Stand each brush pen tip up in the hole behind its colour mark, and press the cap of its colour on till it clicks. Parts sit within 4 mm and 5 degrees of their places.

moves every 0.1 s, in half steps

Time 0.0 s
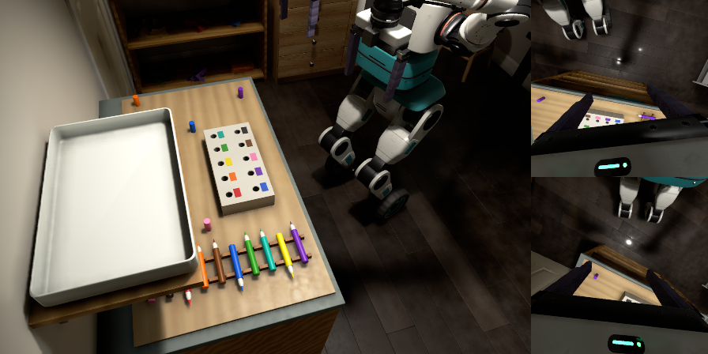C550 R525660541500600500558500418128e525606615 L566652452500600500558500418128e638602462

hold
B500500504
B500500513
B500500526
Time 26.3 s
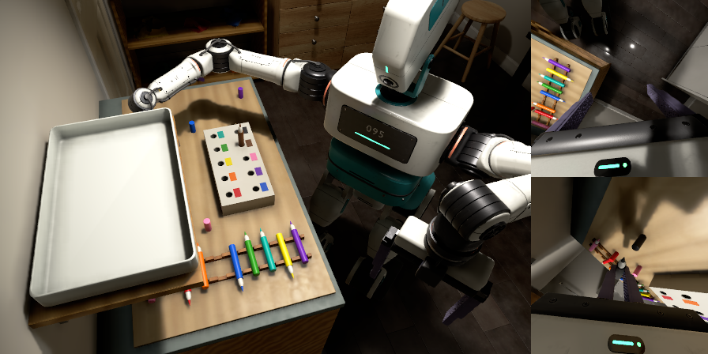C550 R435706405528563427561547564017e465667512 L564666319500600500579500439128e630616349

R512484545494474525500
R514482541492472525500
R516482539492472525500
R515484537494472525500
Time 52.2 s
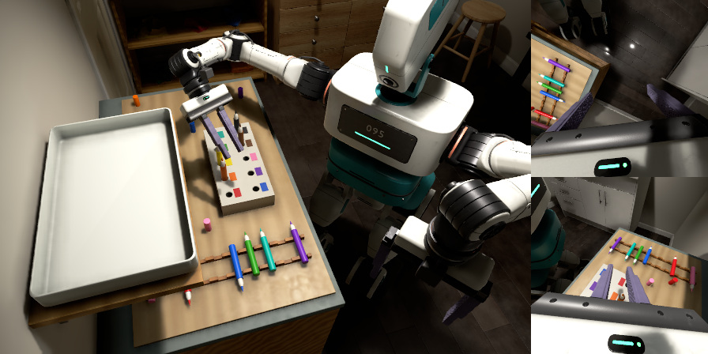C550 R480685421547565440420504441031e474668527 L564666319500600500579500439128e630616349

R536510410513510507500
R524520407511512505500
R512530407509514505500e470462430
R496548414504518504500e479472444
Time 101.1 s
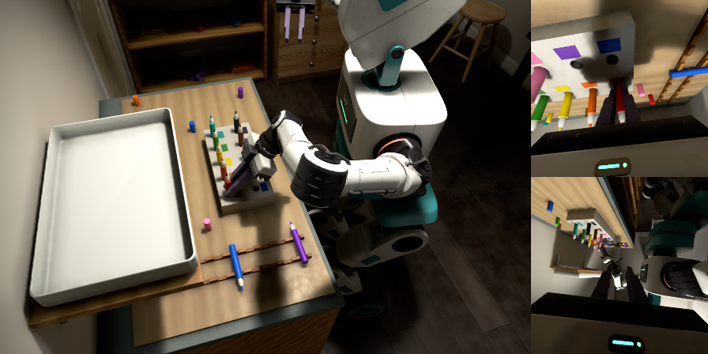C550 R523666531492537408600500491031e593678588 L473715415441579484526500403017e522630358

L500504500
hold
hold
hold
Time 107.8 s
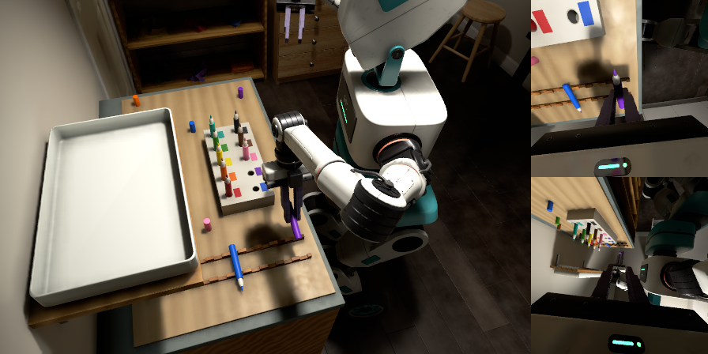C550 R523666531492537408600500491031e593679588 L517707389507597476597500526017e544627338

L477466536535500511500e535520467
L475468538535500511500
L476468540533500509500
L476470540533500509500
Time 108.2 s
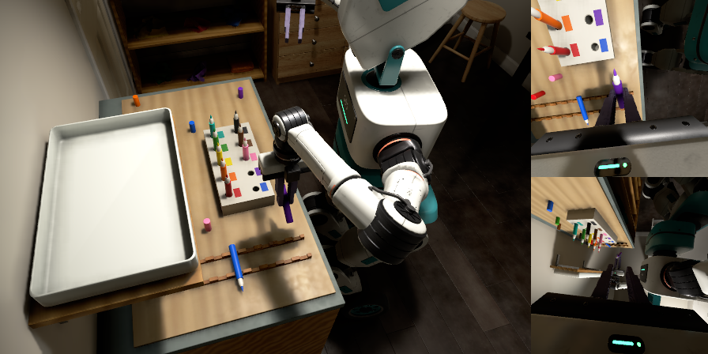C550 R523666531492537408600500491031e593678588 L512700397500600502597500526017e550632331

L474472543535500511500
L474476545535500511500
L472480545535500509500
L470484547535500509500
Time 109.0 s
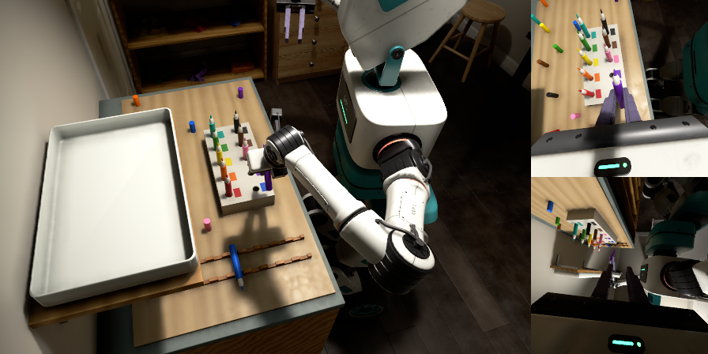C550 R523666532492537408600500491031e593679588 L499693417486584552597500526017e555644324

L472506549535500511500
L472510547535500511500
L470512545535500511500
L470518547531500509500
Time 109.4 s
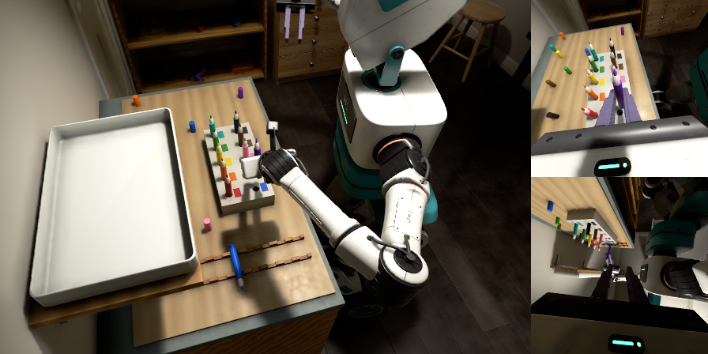C550 R523666531492537408600500491031e593679588 L494694427481569570597500526017e554652321

L472522547527500508500
L477526536519500506500
L484528524
L493518513
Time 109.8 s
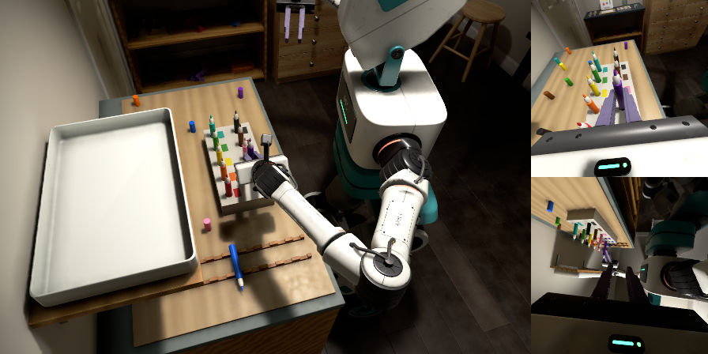C550 R523666531492537408600500491031e593679588 L489700436478555581597500526017e549656323

L498506504500500500500
hold
hold
L500508498
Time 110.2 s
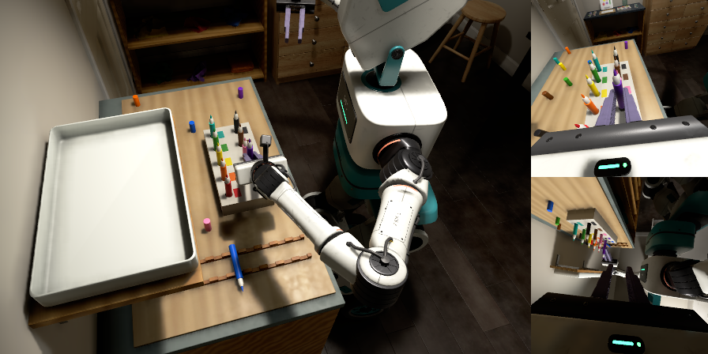C550 R523666531492537408600500491031e593679588 L488701437478555581597500526017e549656323

L500516498e500498500
L500522500502500500500
L500526500
L502538500
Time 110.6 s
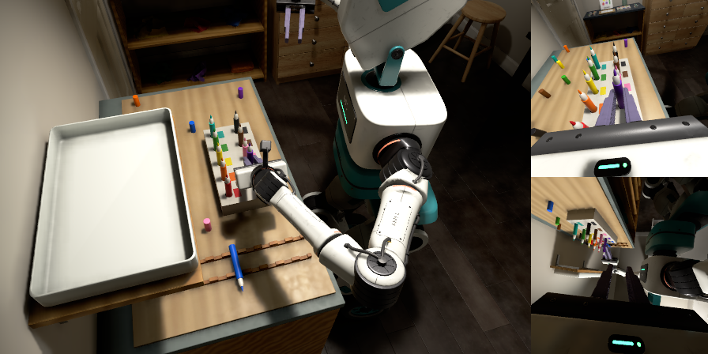C550 R523666532492537408600500491031e593679588 L488706437479554581597500526017e548657323

L500544500
L500540500
L500528500500498500514
L500516500
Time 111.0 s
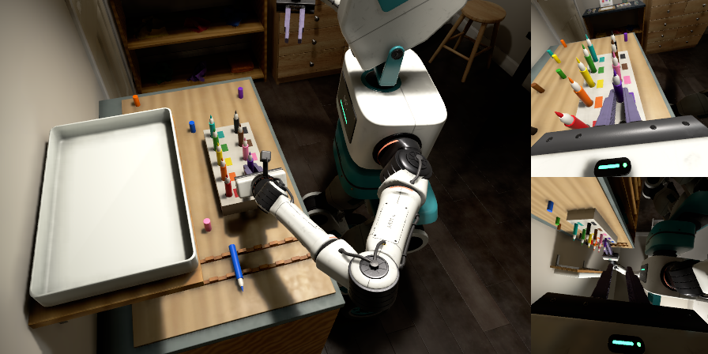C550 R522666531492537408600500491031e593679588 L488713436478554581597500526017e547660323

hold
hold
hold
hold
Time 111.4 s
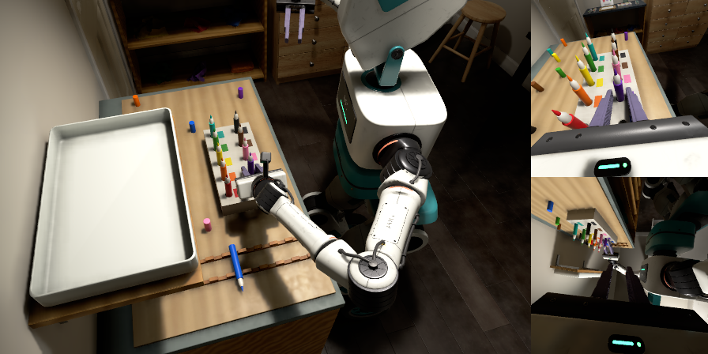C550 R522666531492537408600500491031e593679588 L488714437478554581596500526031e547661323

hold
hold
hold
hold
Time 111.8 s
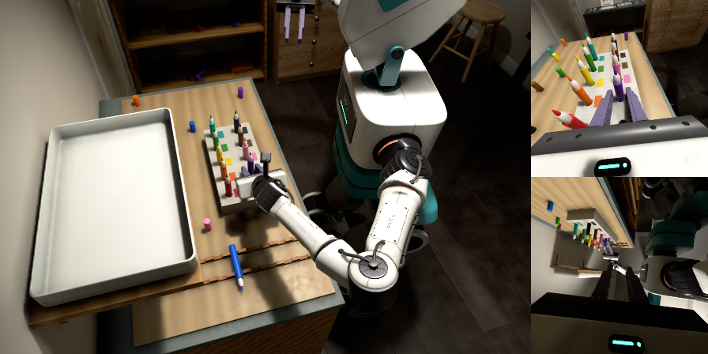C550 R523666531492537408600500491031e593679588 L488714437478554581596500527031e547660323

L508476477
L514454453
L510458433498502500500
L503478419494502499500
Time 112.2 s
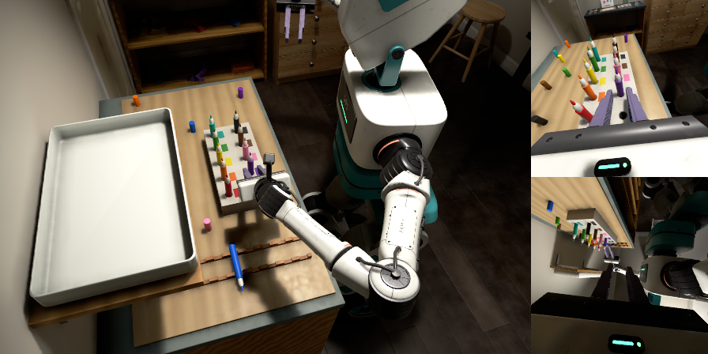C550 R523666531492537408600500491031e593679588 L490708427478555581596500526031e556662319

L493494406492500499500
L491502396492500497500
L490506392490500497500
L490508392488500497500
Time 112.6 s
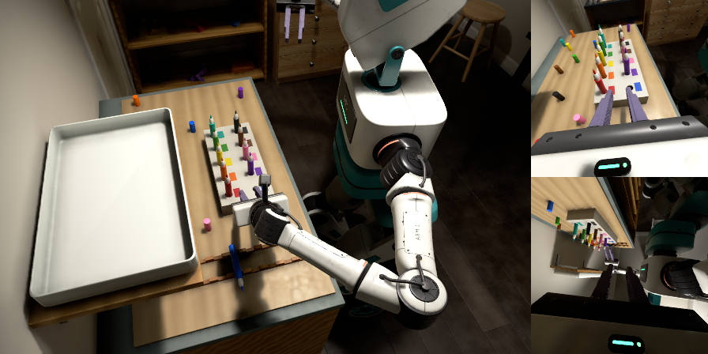C550 R523666531492537408600500491031e593679588 L488707405479560577596500526031e568665316

L488512393488500495500
L486514393489500495500
L486516393490500497500
L488518393488500497500
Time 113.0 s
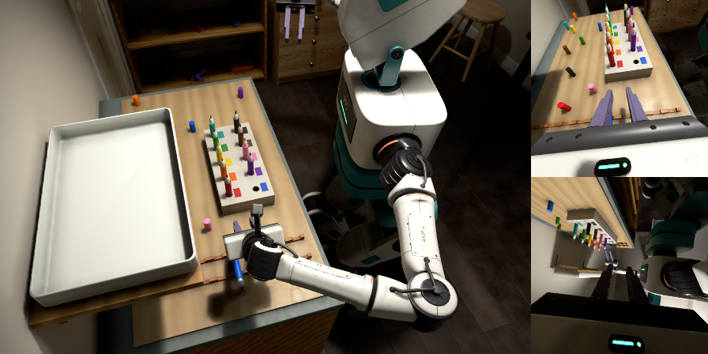C550 R522666531492537408600500491031e593679588 L485709385480566573596500526031e571666316

L489518399488500497500e494492503
L488520411490500497500e488492503
L488522435e486494503
L492524459496500498500
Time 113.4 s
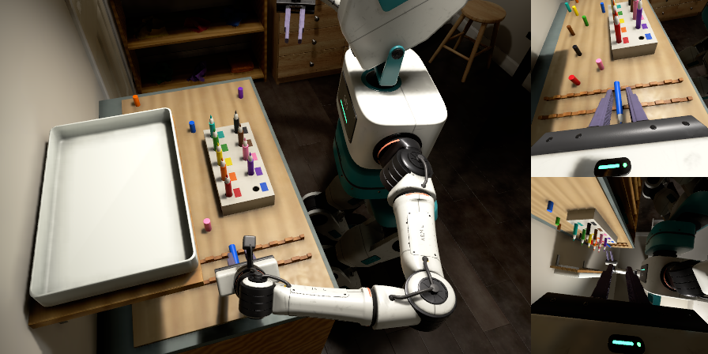C550 R523666531492537408600500491031e593679588 L482714363482571568597500526031e570665316

L496514480
hold
hold
hold
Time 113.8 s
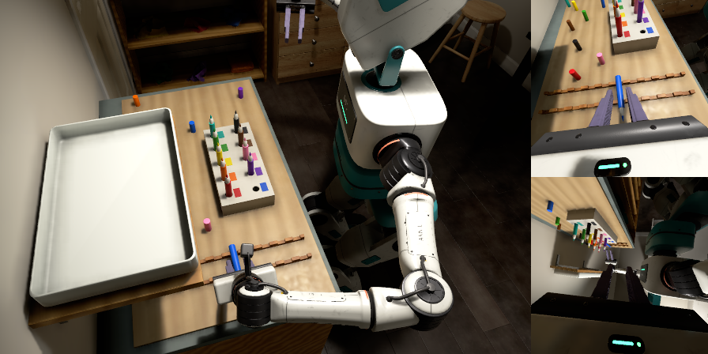C550 R523666532492537408600500491031e593679588 L482716360482572567597500526031e569665316

L495518509
L493538517
L494544519
L493540517
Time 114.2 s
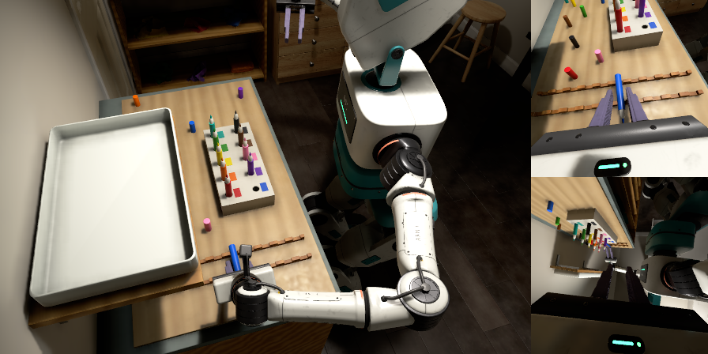C550 R522666531492537408600500491031e593679588 L481721363482572567597500526031e568665316

L495532512
L497522508
hold
L500502500
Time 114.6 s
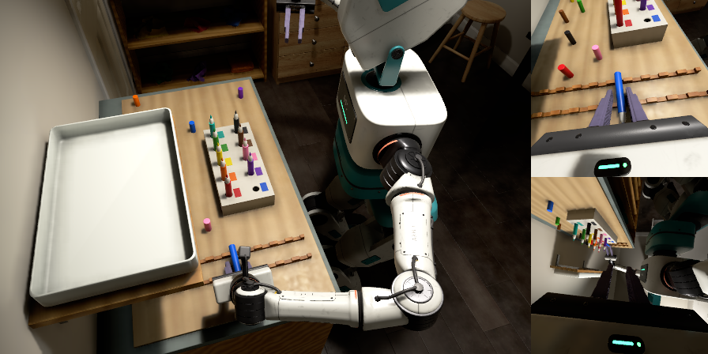C550 R523666531492537408600500491031e593679588 L480727365482572567597500526031e566666316

L500500500500500500469
L500502500
hold
hold
hold
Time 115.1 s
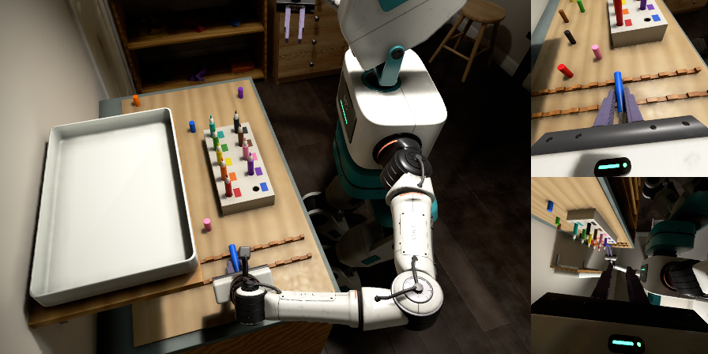C550 R523666531492537408600500491031e593679588 L480727365482572567597500526017e566666316

hold
hold
hold
L498480500
L498460502498500502500
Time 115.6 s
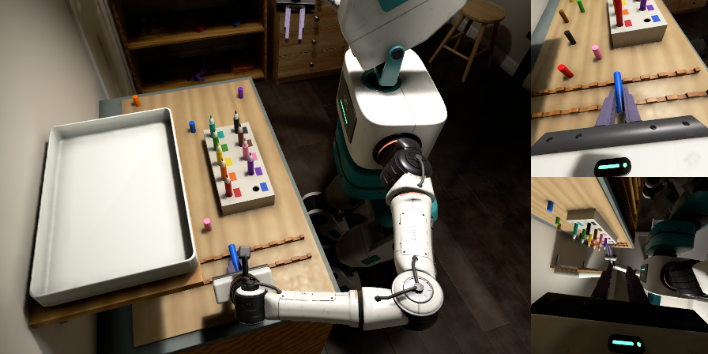C550 R523666531492537408600500491031e593679588 L480727365482572567597500526017e566666316

L503452512493502507500
L506456524485504513500
L507464530478508518500
L507474532474510518500
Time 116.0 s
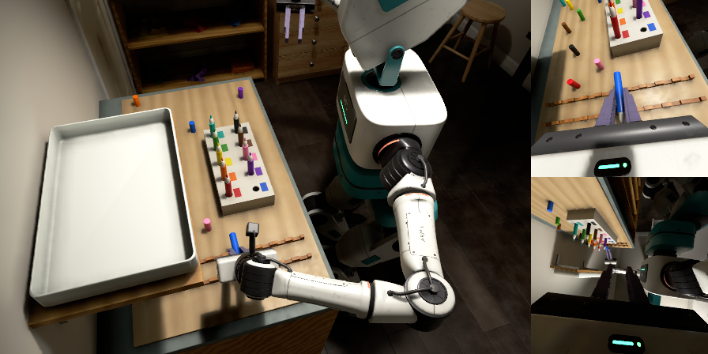C550 R523666531492537408600500491031e593679588 L481717369477577560597511522017e570665316

L505480532474510518500
L505484532472510519500
L505484532472510519500
L505484532471510517500
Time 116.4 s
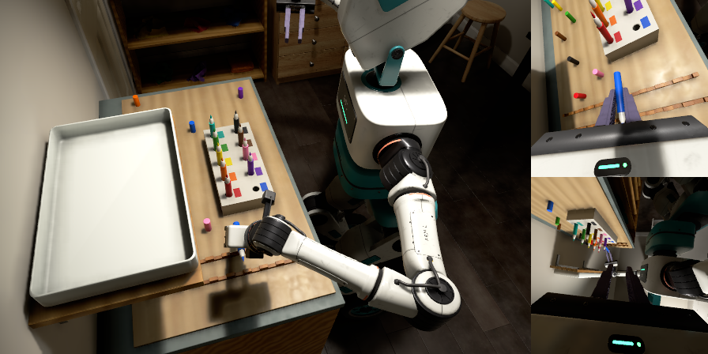C550 R523666531492537408600500491031e593678588 L482713376469584544595529511017e571664316

L507484532471512515500
L507486532469512515500
L507488532469512515500e471474509
L505488534469512513500e463464511
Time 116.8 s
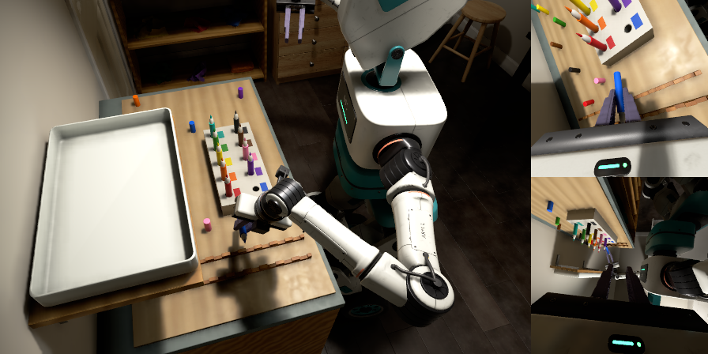C550 R523666531492537408600500491031e593679588 L484709383461588527591541494017e567660317

L505488534469512511500e455462514
L507488533467512509500
L507490533467512507500
L507490533467512507500
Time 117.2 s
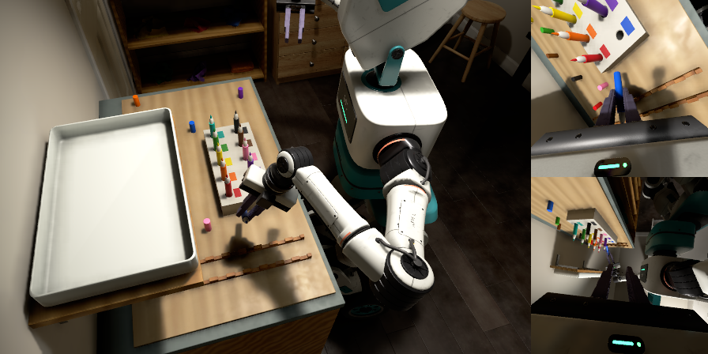C550 R523666531492537408600500491031e593678588 L485707391456589509586545475017e555651321

L507488533468512507500
L507488533468512505500
L507490533466512503500
L507490533466512503500
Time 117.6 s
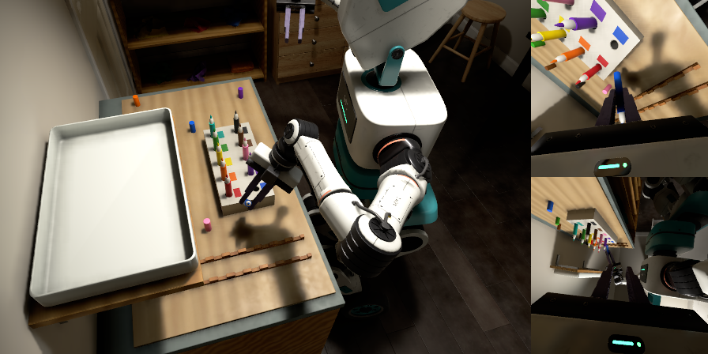C550 R523666531492537408600500491031e593678588 L487704398452587490581540457017e541640332

L507490533466512501500
L507490533466510499500e442444590
L505490534466510499500
L507490533466510497500
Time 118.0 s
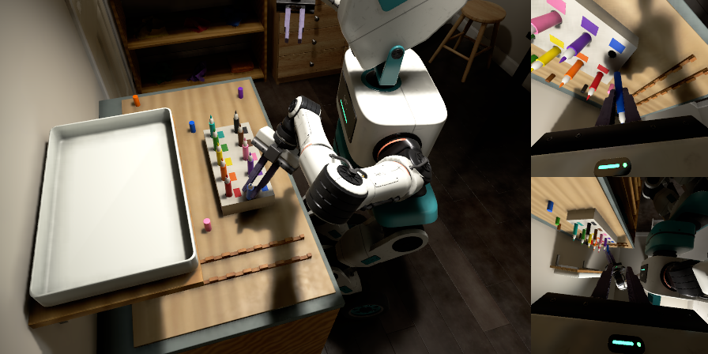C550 R523666532492537408600500491031e593678588 L489702405449582472576527441017e528628351

L507492533466510497500
L507492535466508497500
L507492537467508495500e482468606
L508496539471508495500e495464603
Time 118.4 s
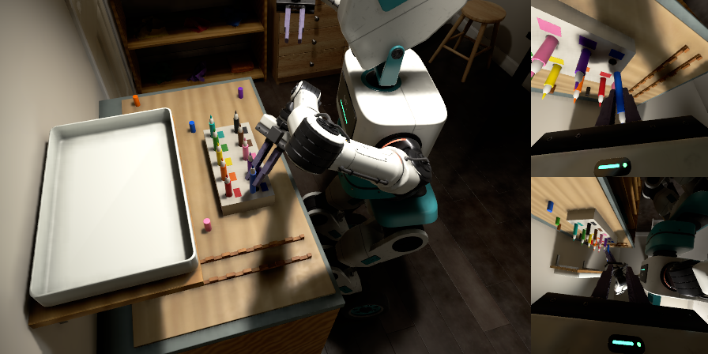C550 R522666531492537408600500491031e593678588 L490700413449573455572508432017e521622374

L507502537482504496500e496480583
L507510532492502497500
L504508518498502498500
hold
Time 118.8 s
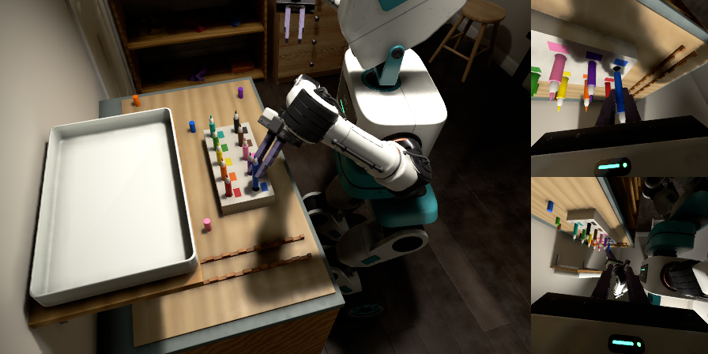C550 R522666532492537408600500491031e593678588 L492701419449570449571500429017e520619387

hold
L500500500500500500500
L500502500
L500510500
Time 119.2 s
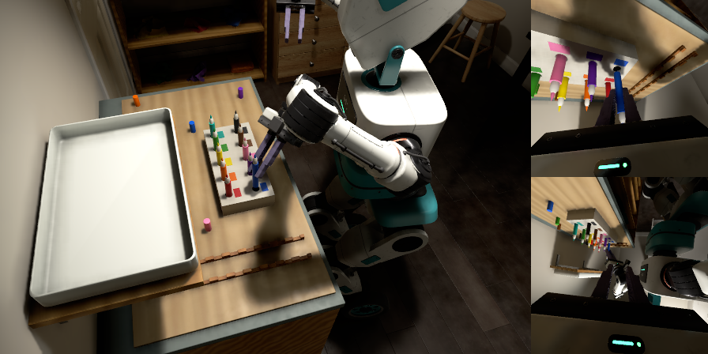C550 R523666531492537408600500491031e593678588 L492701420449570449571500429017e520620387

L502518500
L502522500
L500528500
L500538500
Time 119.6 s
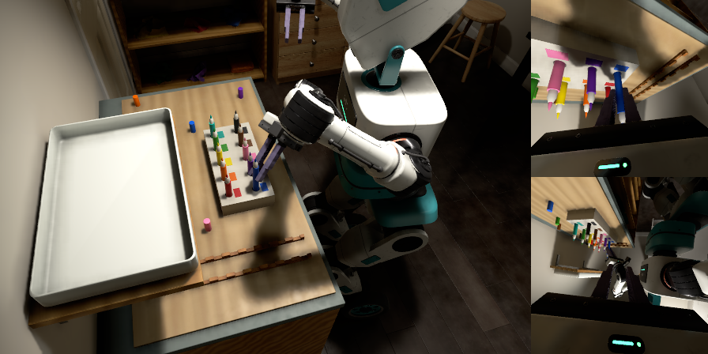C550 R523666531492537408600500491031e593678588 L492706419449569449571500429017e518622389

L500544500500500500500
L500538500
L500528500500500500514
L500516500
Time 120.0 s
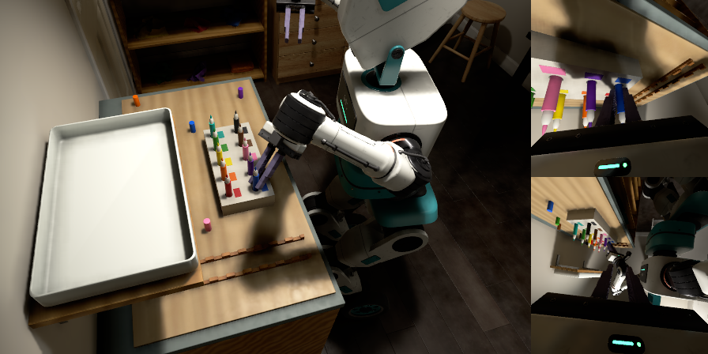C550 R523666532492537408600500491031e593678588 L492714419449569449571500430017e515626392

L500506500
hold
hold
hold
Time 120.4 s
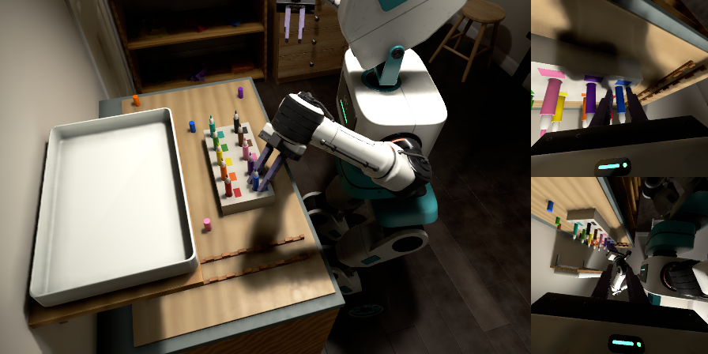C550 R523666531492537408600500491031e593678588 L492715419449569449571500430031e515627392

hold
hold
hold
hold
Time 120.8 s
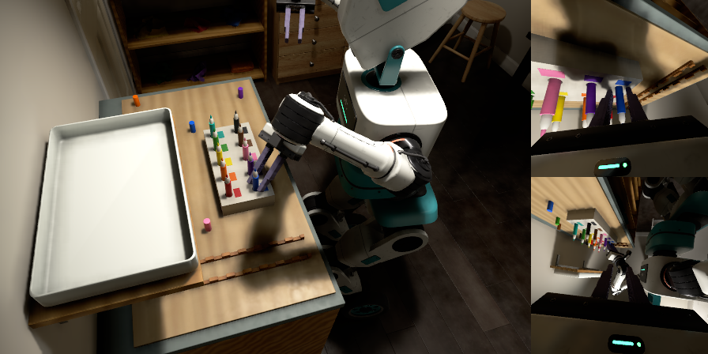C550 R523666531492537408600500491031e593678588 L492715419449569449571500430031e515627392

hold
L513472515
L527444528
L524430524500504498500e534454501
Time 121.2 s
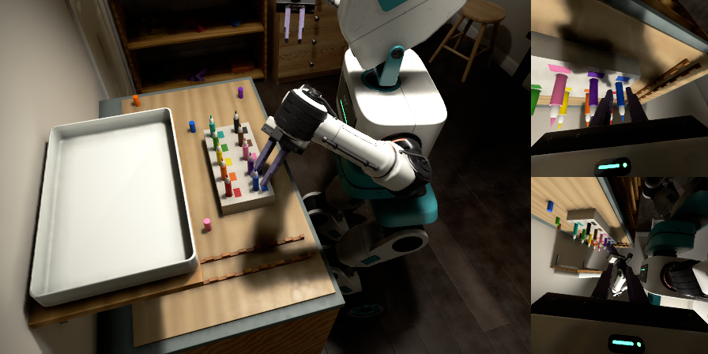C550 R523666531492537408600500491031e593678588 L495709422449569449571500429031e517623393

L511426513502510496508e549440484
L500420500503520492500e550448449
L489420491503528488500e543468418
L474428474503532488500
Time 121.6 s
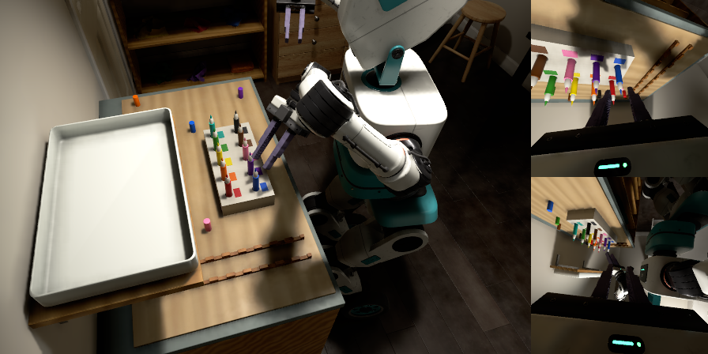C550 R523666532492537408600500491031e593679588 L495692423447573458560498420039e527613383

L458440462503532490500
L449460450503532490500
L443476445501532490500
L438490441501534492500
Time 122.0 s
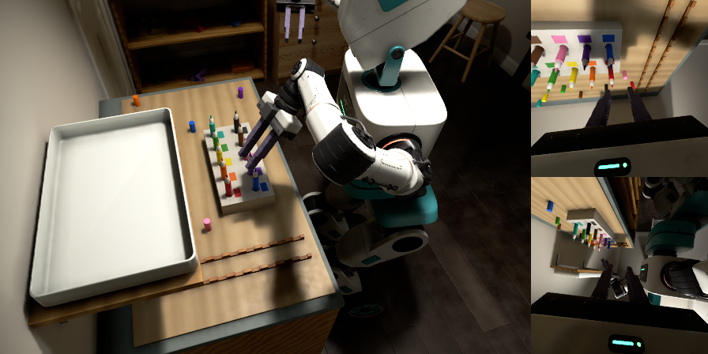C550 R523666532492537408600500491031e593679588 L486683415445578472541496409039e533618358

L436498440501534494500
L438510439502534496500
L443522443502534498500e533558427
L449540450502534498500e532558437
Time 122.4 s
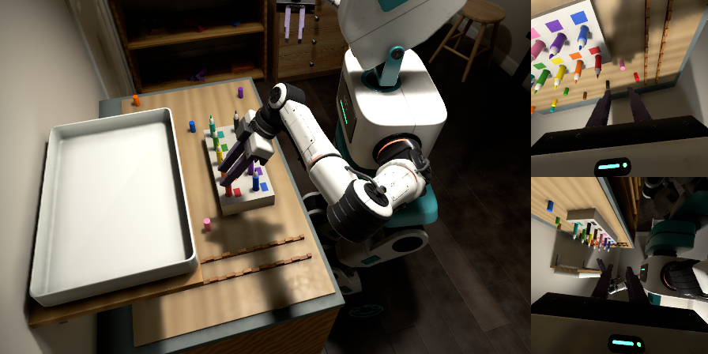C550 R523666531492537408600500491031e593679588 L471684401443582490513497401039e539632338

L456556460502534498500e527562447
L469572471502534500500e528562453
L480580484502534502500
L489582491502530502500
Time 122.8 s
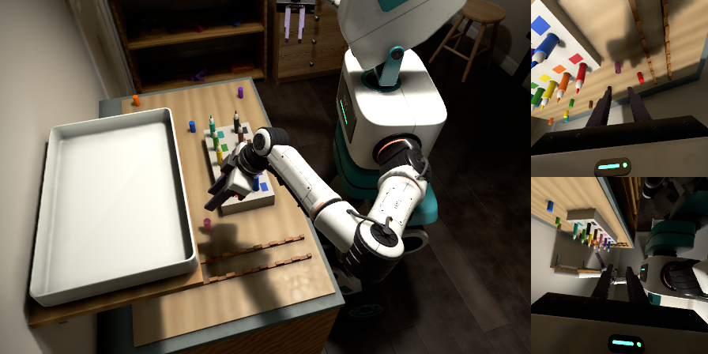C550 R523666531492537408600500491031e593679588 L464699394443582506487499401039e544645328

L489578493502524500500
L490560497502516500500
L492542499
L496522500500502502500
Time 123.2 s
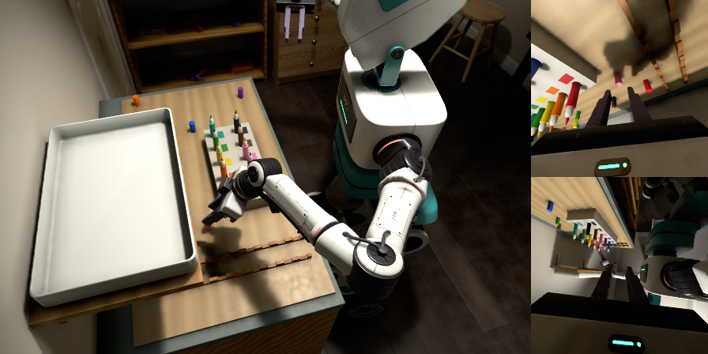C550 R523666531492537408600500491031e593679588 L461713393445582514475500403039e546652325

hold
hold
hold
hold
L494520501
